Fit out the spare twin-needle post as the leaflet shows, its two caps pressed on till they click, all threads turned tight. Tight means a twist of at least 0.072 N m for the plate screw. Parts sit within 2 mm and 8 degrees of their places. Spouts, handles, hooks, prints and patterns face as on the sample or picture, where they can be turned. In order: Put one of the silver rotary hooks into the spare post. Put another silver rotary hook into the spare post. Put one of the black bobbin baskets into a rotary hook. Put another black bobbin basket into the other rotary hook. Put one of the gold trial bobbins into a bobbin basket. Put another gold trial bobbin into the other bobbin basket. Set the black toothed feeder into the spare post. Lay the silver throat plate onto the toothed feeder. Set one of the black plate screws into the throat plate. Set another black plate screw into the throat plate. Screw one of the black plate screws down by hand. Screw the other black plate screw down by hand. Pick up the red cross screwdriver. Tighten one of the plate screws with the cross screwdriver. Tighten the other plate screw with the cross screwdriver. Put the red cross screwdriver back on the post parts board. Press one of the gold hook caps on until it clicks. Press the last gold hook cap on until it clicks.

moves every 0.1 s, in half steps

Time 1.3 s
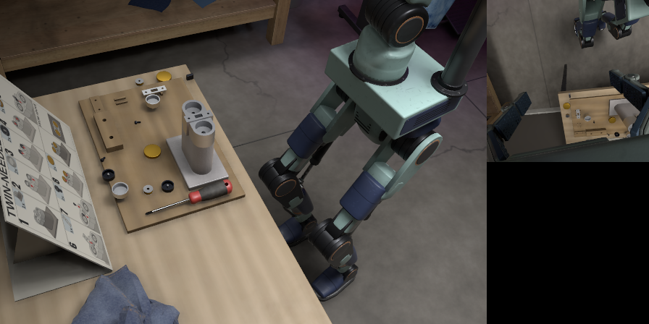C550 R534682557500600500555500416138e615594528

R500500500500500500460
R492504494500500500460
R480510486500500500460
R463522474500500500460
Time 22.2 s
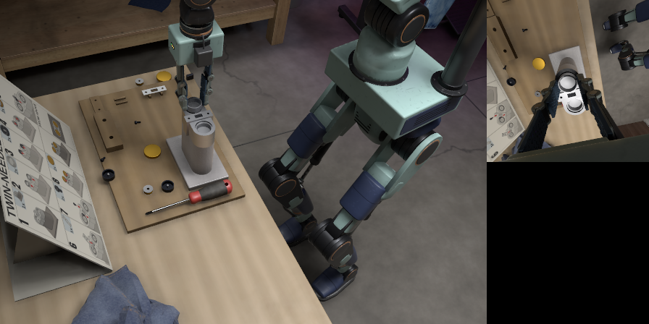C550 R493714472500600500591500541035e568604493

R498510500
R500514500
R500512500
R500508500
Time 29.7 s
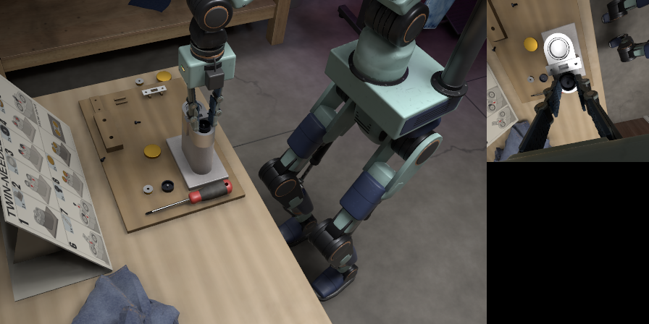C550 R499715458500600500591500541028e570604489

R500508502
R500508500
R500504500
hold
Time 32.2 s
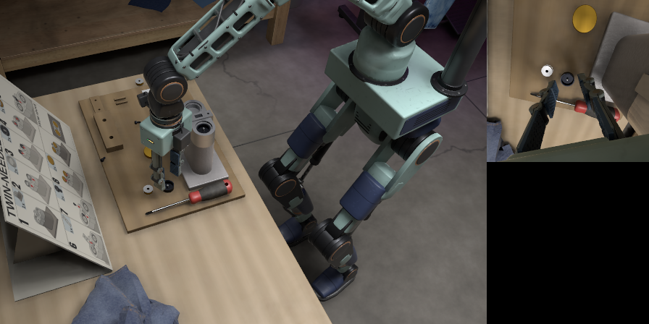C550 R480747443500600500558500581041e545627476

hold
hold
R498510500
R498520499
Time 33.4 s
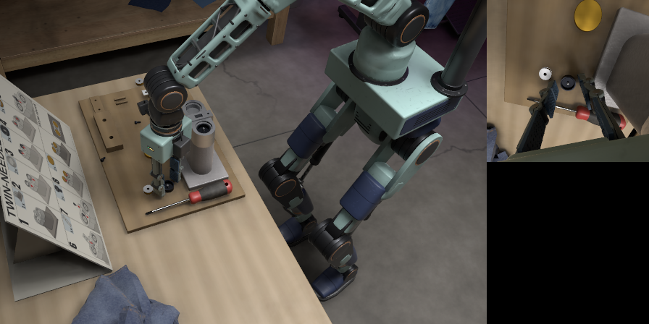C550 R480753443500600500558500581041e544630475

hold
hold
hold
hold
R500482500500502500500
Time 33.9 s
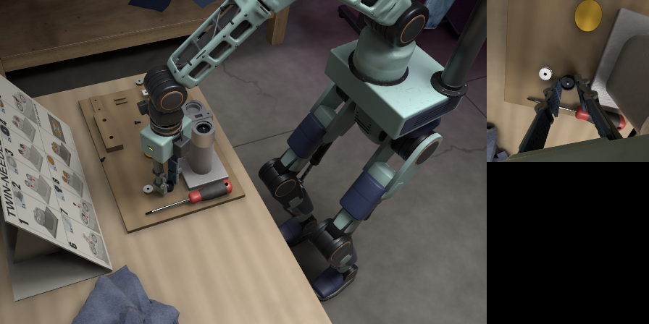C550 R480752443500600500558500582028e544630475

R500462500500504500500
R500434502500510500500
R501414506500516500500
R505394511500522498500
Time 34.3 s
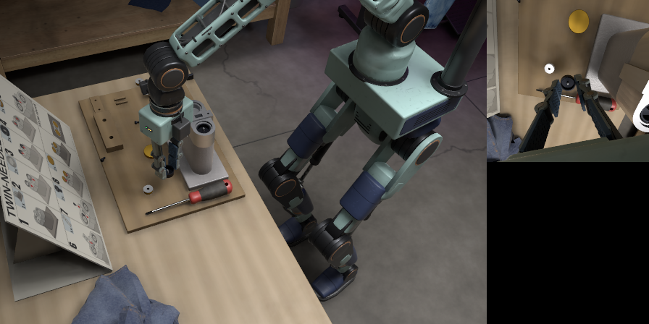C550 R481737444499600500565500576028e548624477

R509388518500528498500e544452518
R511386530500532500500
R518394541502532500500
R526412566501532498500
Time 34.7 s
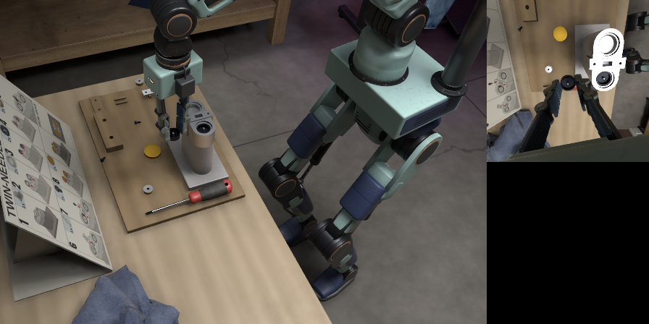C550 R484713451499600500581501559028e558613483

R534438582501530498500
R536476590502526500500
R533510578500520500500
R524526556501514498500
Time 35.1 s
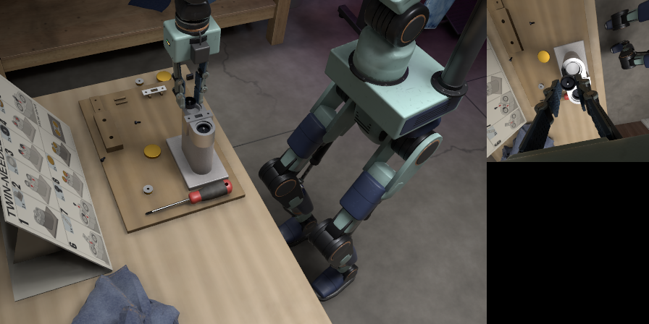C550 R491709469499600499590501543028e568604493

R512524534
R505516513502502500500
hold
R500500500500500500500
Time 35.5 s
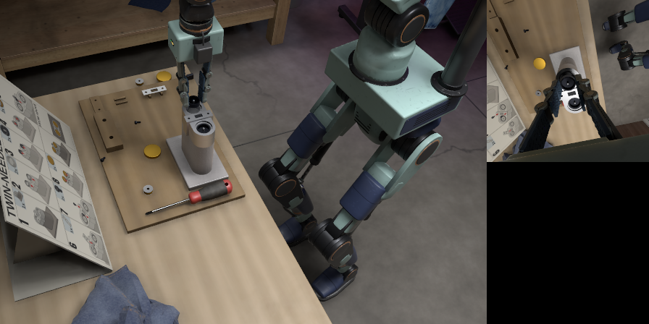C550 R492712472500600500591500541028e568603494

hold
hold
R500506498
R500512498
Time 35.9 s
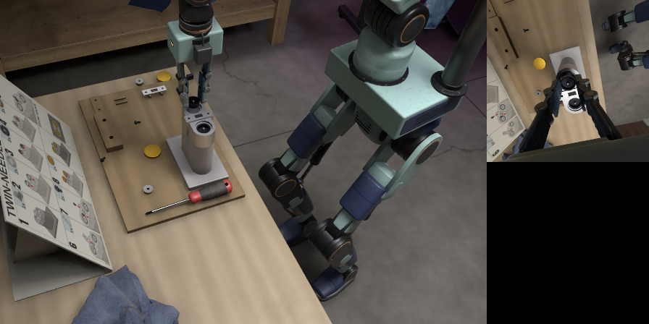C550 R492712472500600500591500542028e568603494

R500514500
R500512500
hold
R500502500
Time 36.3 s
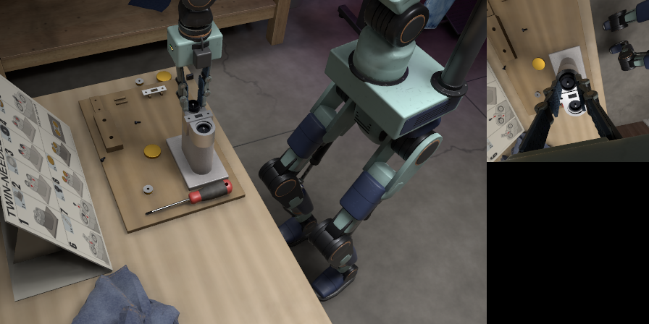C550 R492715472500600500591500542028e567604493

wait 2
R500502500
R502504500
R502506500
R500508500
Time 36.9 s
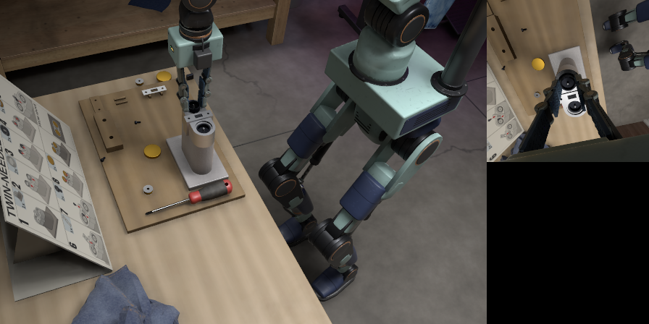C550 R493716472500600500591500542028e567604493

R500508500
R500506500
R500504500
hold
hold
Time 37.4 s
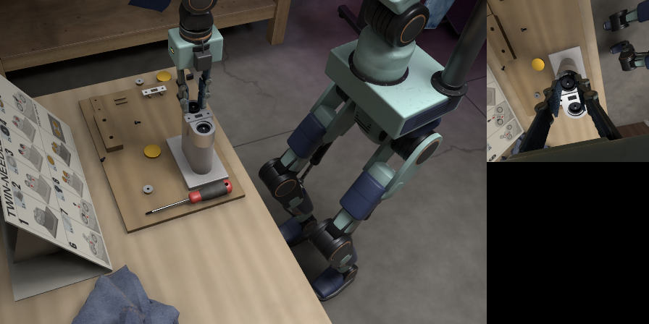C550 R492717472500600500591500542028e567604493

R500504500500500500508
hold
hold
hold
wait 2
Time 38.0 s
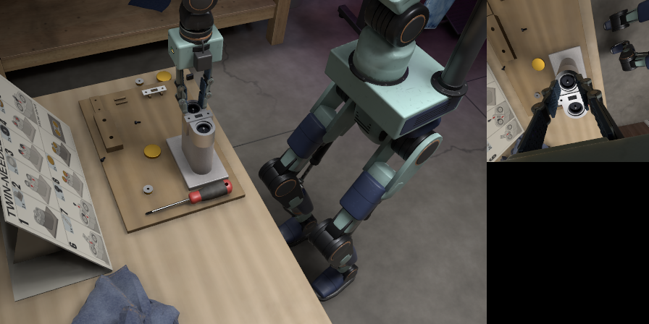C550 R492717472499600500591501542035e567604493

R497492495500500498497
R488478484
R468474460
R451482436
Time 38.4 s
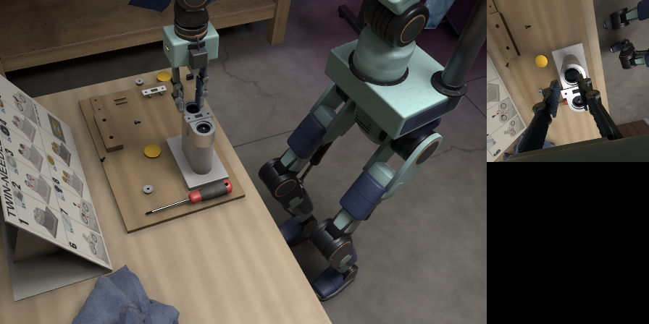C550 R489713468500600500591500542033e565606492

R436500415
R432516407e440562440
R436542413
R442564421
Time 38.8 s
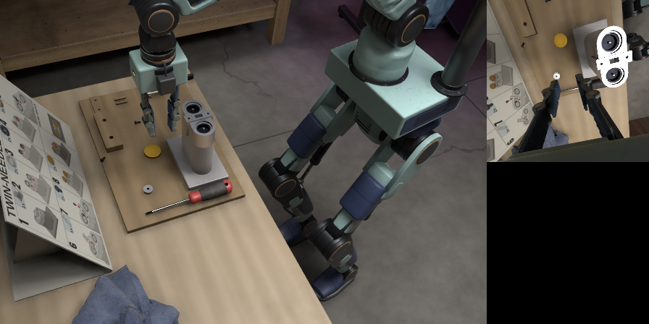C550 R475716449501600500591499542033e552619480

R457588442
R474604461
R489606480
R499594494
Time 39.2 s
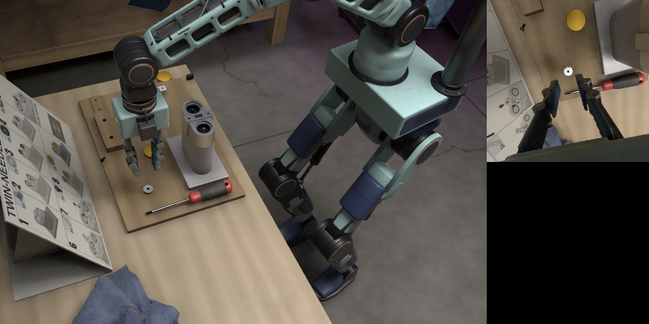C550 R469737440501600500591499542033e543633472

R503568503
R505544503
R503520503
hold
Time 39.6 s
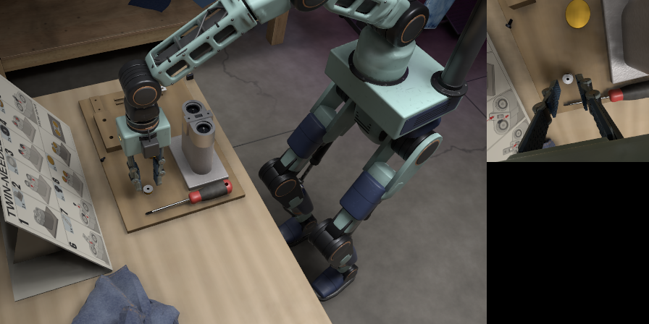C550 R470748440500600500591500542033e541637471

hold
R500500500
R500502500
R500512500
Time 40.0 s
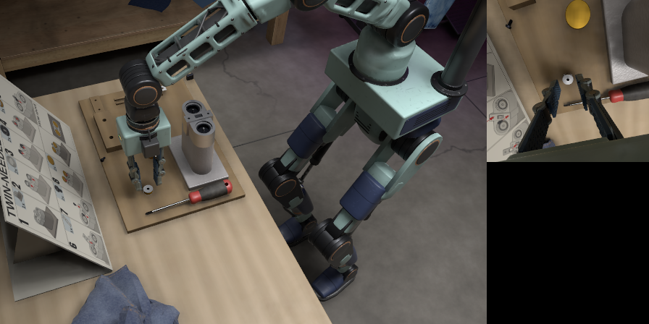C550 R470748440500600500591500542033e541636472

R500520500500502500500
R500522500
R500518500
R500512500
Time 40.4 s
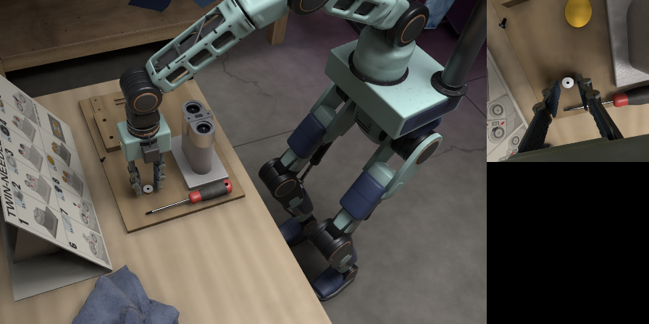C550 R470752440500600500591500541033e540638471

R500508500
R500504500
R500504500
R500502500500500500485
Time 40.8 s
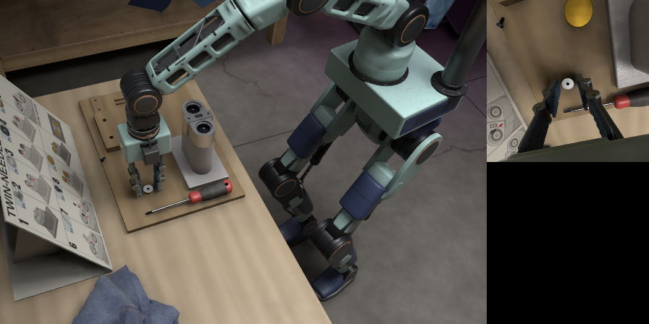C550 R470753440500600500591500541033e539639471

hold
hold
hold
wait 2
R500484500
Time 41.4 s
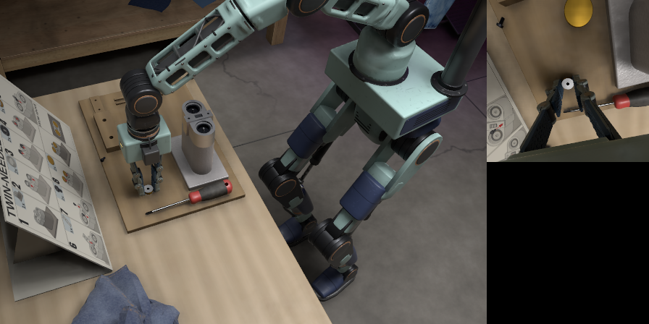C550 R470753440500600500591500541021e539639471

R500466500e514484497
R505442503e521470501
R512422505
R522406513
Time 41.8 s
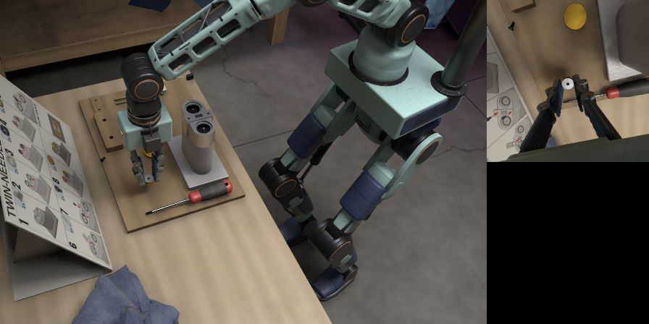C550 R471741441500600499591500541021e543632472

R534402521
R548404528502500500500
R557408533
R569420539
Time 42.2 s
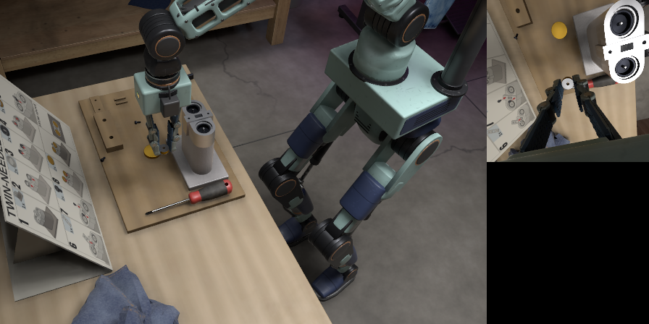C550 R480721446499600500591501541021e555617479

R574434544
R575456546
R567478539
R545502526
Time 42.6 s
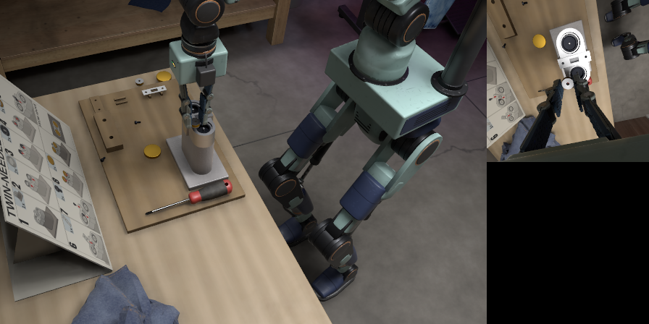C550 R496711456499600499591501541021e569604489

R524518515
R510516506
hold
R500500500
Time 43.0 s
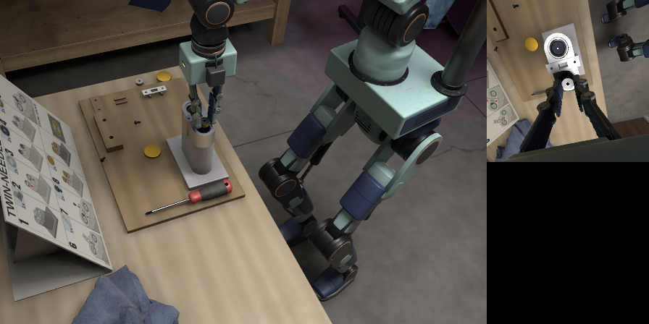C550 R499713457500600500591500541021e571603490

hold
R500502500
R499510502
R499518502
R500514500
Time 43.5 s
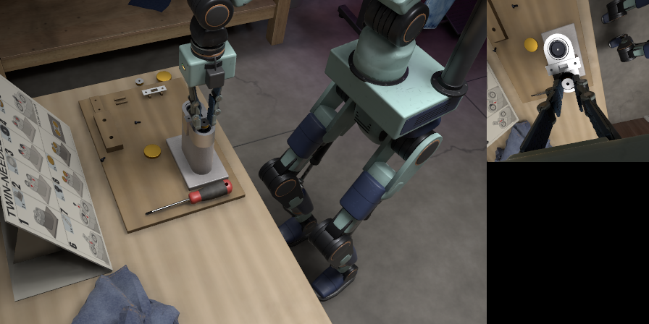C550 R499715458500600500591500541021e570604489

R500504500
R500500500
hold
hold
R500502500
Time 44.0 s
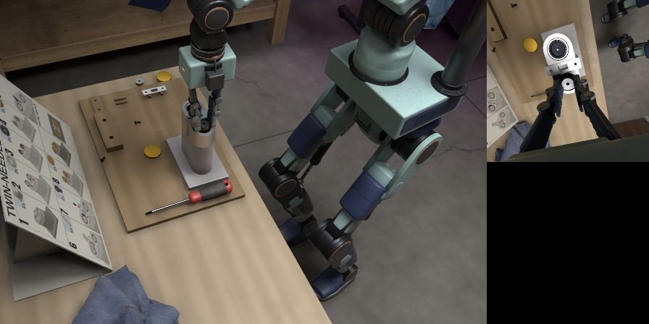C550 R499716458500600500591500541021e570604489

R500504500
R500506500
R500508500
hold
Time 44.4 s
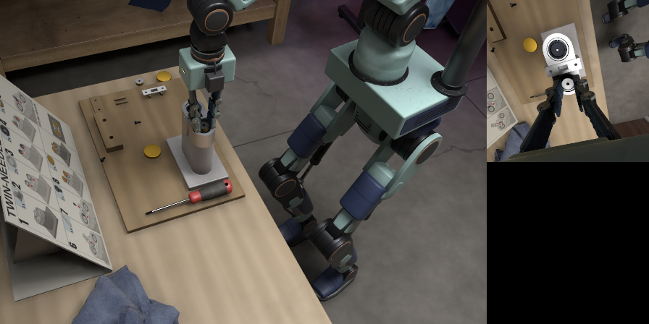C550 R499717458500600500591500541021e569604489

hold
R500502500500498500510
R500502500500498500507
hold
